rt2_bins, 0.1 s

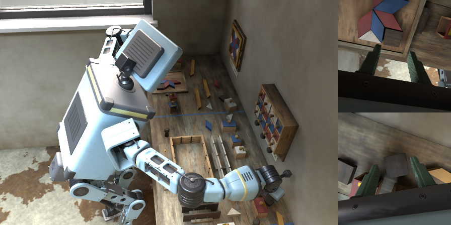R 591 -576 40, 34 10 -94, 30 -95 0, 58. L 415 319 114, -1 0 -100, -25 -97 1, 49. Base. Camera -109 -1118 1211, 28 68 -68, 93 -36 2

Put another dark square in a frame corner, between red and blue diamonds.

0 128 128 125 128 128 128 121 128 128 128 128 128 128 140 128 128 128
